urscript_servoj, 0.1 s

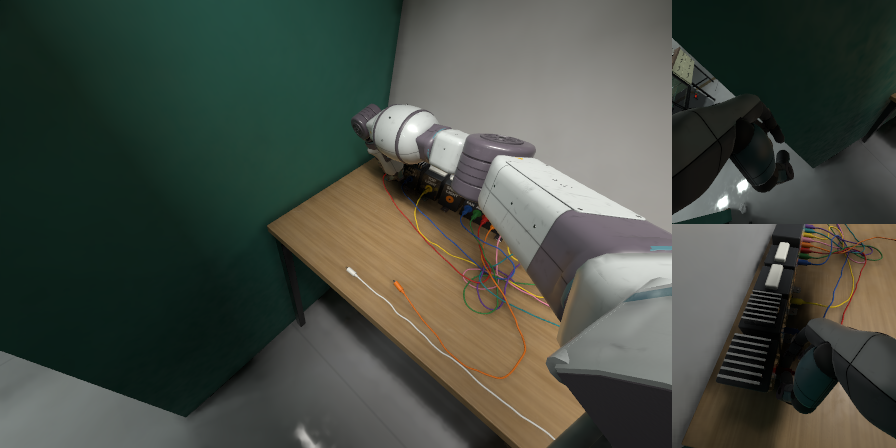R joints 90 39 -75 44 -122 92 5, 846 -602 36, 43 -31 -85, -90 -19 -38, 0, tips 23 45 133, 29 71 136, 9 56 78. L joints 113 87 -66 124 88 -87 51, 538 420 440, -14 -17 -98, -97 -20 17, 6, tips 24 -40 133, 26 -77 135, 9 -54 93. Torso joints 490. Base. Head -27 47. Camera 180 -35 656, 61 -31 -73, -45 -89 0
servoj([1.5644, 0.6851, -1.3132, 0.7703, -2.1355, 1.6087, 0.0931]) # right
rq_move(255) # right
set_thumb([0.023, 0.045, 0.133]) # right
set_index([0.029, 0.071, 0.136]) # right
set_middle([0.009, 0.056, 0.078]) # right
servoj([1.9679, 1.5216, -1.1594, 2.1623, 1.5312, -1.5236, 0.8967]) # left
rq_move(243) # left
set_thumb([0.024, -0.040, 0.133]) # left
set_index([0.026, -0.077, 0.135]) # left
set_middle([0.009, -0.054, 0.093]) # left
set_torso([0.490])
set_base([0.000, 0.000, 0.0000])
set_head([-0.4705, 0.8208])

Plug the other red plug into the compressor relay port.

servoj([1.5649, 0.6863, -1.3122, 0.7717, -2.1335, 1.6115, 0.0904]) # right
set_index([0.028, 0.072, 0.136]) # right
set_base([0.000, 0.000, -0.0005])
